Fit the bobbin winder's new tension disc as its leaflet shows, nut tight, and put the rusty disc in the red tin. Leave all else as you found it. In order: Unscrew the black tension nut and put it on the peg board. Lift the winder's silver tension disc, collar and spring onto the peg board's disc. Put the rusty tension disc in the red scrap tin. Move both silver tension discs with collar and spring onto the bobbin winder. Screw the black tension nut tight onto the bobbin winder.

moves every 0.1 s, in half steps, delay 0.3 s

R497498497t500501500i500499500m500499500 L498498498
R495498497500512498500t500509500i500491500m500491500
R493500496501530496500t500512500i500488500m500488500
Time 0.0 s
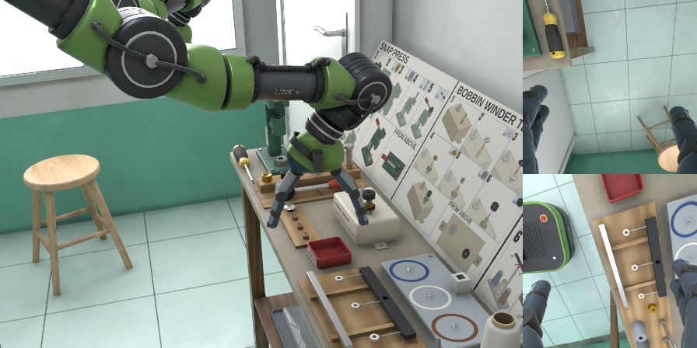C526 R518634485500600500600500505126t500425646i512574647m488574647e461552448 L438621658500600500400500495126t500575645i512426647m488426647e418563580

R489500493501558496500t500511500i500489500m500489500
R486502491501586496500t500510499i500490499m500490499
R482502488500608498500t500511500i500489500m500489500
R481504485500622500500t500511500i500489500m500489500
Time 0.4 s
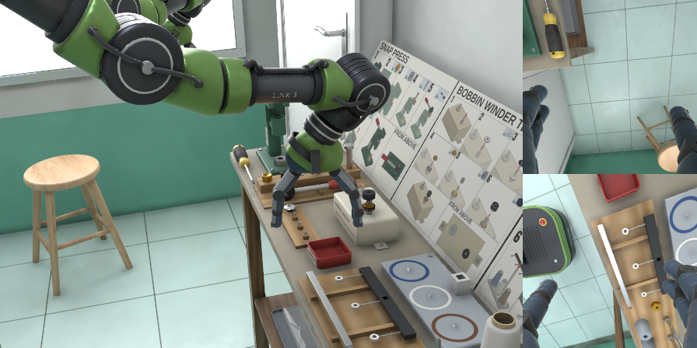C526 R518634485501600500600499492109t500436646i512562647m488562647e459556446 L438621658500600500400500495126t500575645i512426647m488426647e418563580

R480504487500628500500t500512500i500488500m500488500
R480504487502630500500t500511500i500489500m500489500
R480504487502632500500t500511500i500489500m500489500
R480502487502630500500t500511500i500488500m500488500
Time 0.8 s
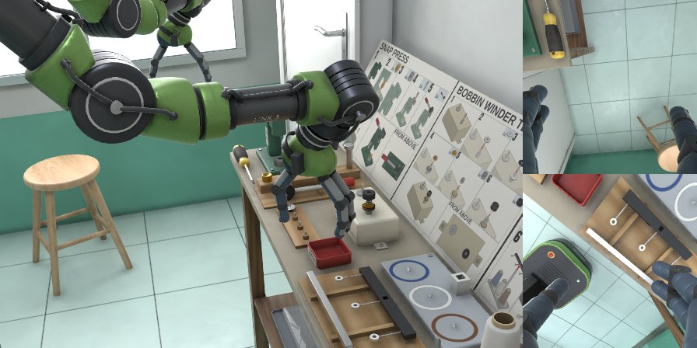C526 R516635483502600498581497442087t500447646i512551647m488551647e452563441 L438621658500600500400500495126t500575645i512426647m488426647e418563580

R480502487502630500500t500512500i500488500m500488500
R480504487502630498500t500512500i500488500m500488500
R480504489500630498500t500512500i500488500m500488500
R480504489500628498500t500502500i500498500m500498500
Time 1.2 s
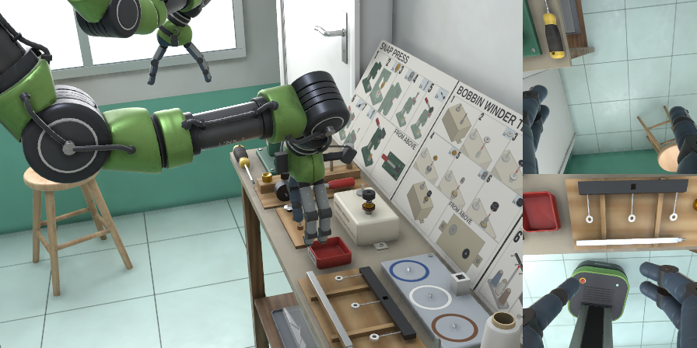C526 R513636481500600497513497401057t500462646i512536647m488536647e435574432 L438621658500600500400500495126t500575645i512426647m488426647e418563580

R483502492500612498500t500511497i500491498m500491498
R487502493502592498500t500505500i500495500m500495500
R491500496502562498500t500511497i500492498m500492498
R495500497500534498500t500519493i500484495m500484495
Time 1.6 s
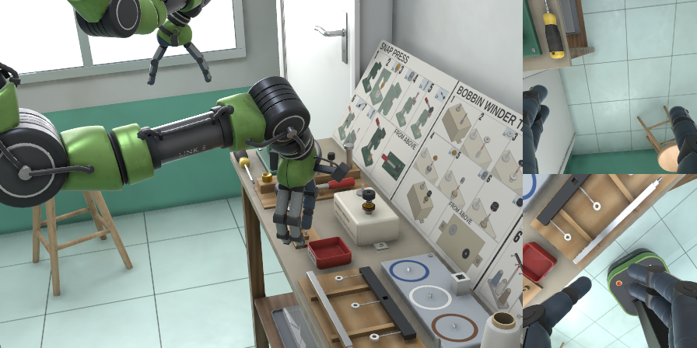C526 R510637479498600498446497416039t500471645i512528647m488528647e423579429 L438621658500600500400500495126t500575645i512426647m488426647e419562580

R497500497500514498500t500504499i500497499m500497499
Rt500494503i500503502m500503502
hold
Ri500505502m500505502
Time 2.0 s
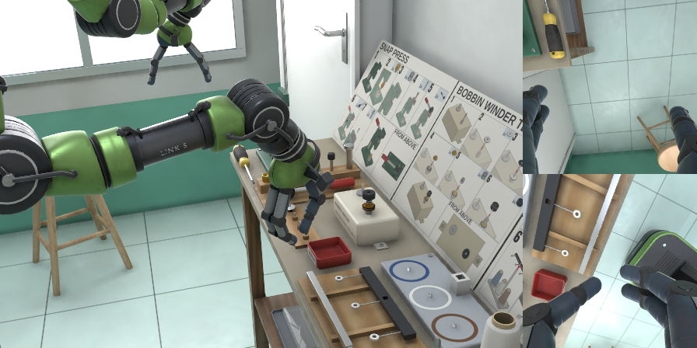C526 R509637479499600499425498434010t500488641i512515643m488515643e420580428 L438621658500600500400500495126t500575645i512426647m488426647e419562580

hold
Rt500499500
R497498497
hold
R497498495
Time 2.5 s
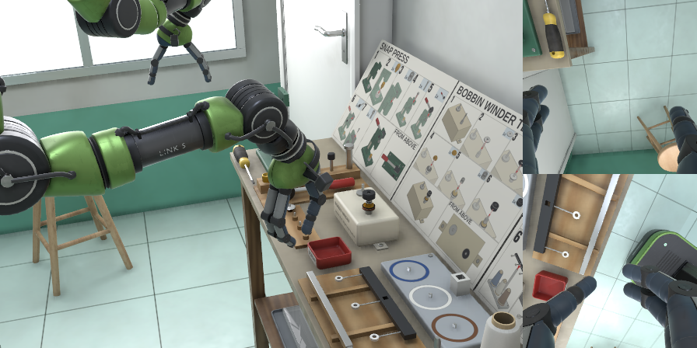C526 R509637479499600499425498434029t500476646i512522647m488522647e419580428 L438621658500600500400500495126t500575645i512426647m488426647e419562580

hold
R497498497
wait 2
B501501501
B507505504
B517512509
R502500500 B529520516
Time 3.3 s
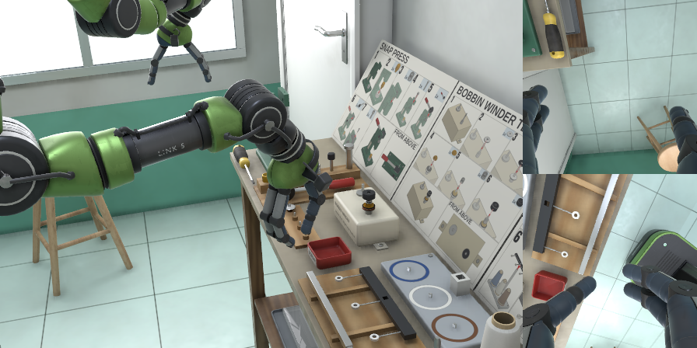C526 R509637479499600499425498434029t500476646i512522647m488522647e419580428 L438621658500600500400500495126t500575645i512426647m488426647e419562581

B540528522
B548534526
B552537529
B553538530
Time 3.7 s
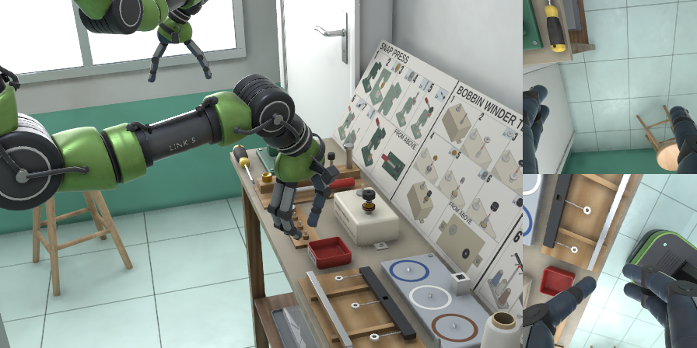C526 R515636488499600499427499432029t500476646i512522647m488522647e431580437 L439620665500600500400500491126t500575645i512426647m488426647e424562590

L495496497 B551536529
B546533526
B538527522
R495496493500500500500 B529521517
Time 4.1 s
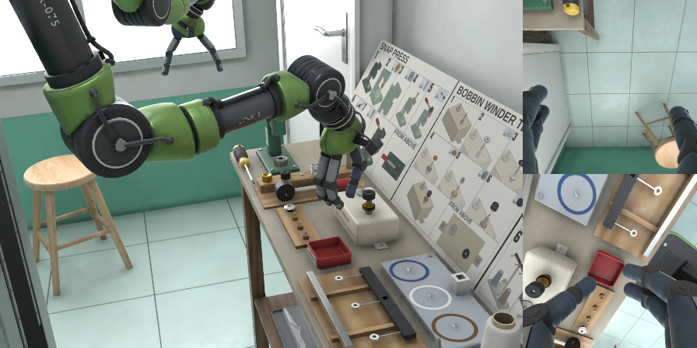C526 R535637517499600499433498426029t500476646i512522647m488522647e454580459 L445622687500600500401500483126t500575645i512426647m488426647e434562610

B517512510
hold
hold
hold
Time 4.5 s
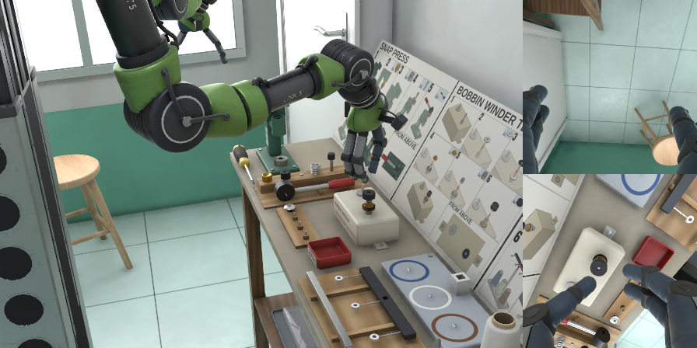C526 R546637538499600498437498422029t500476646i512522647m488522647e466580472 L445622702500600500403500478126t500575645i512426647m488426647e439563622

hold
hold
hold
hold
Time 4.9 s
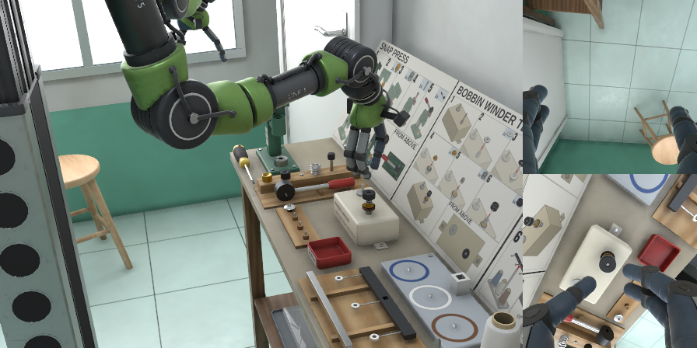C526 R545636537499600499437498422029t500476646i512522647m488522647e466580472 L444620701500600500403500477126t500575645i512426647m488426647e439563622

hold
hold
R497508495
R498522498500504500500 L498496498
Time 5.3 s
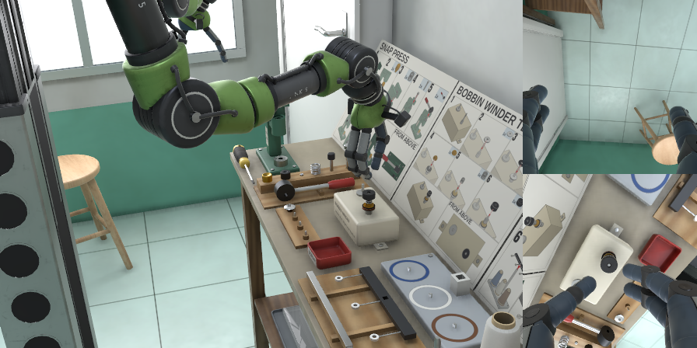C526 R546637538499600498438498422029t500476646i512522647m488522647e467580472 L445621702500600500403500477126t500575645i512426647m488426647e439563622

R500540500500506500500
R502550502500506500500
R500552500
R498546498
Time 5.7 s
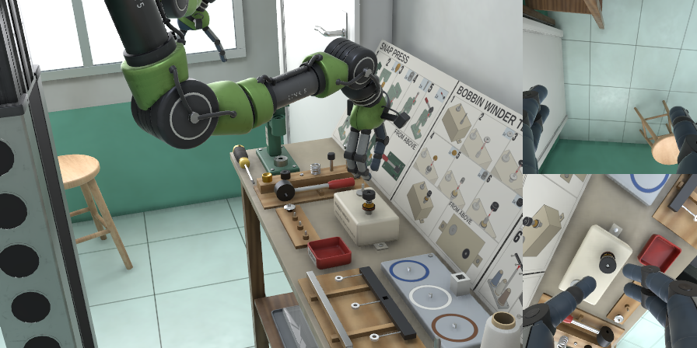C526 R546639538499600498437498423029t500476646i512522647m488522647e467580472 L445621702500600500403500477126t500575645i512426647m488426647e439562623

R497540497502502498500
R498534498
R498524498
hold
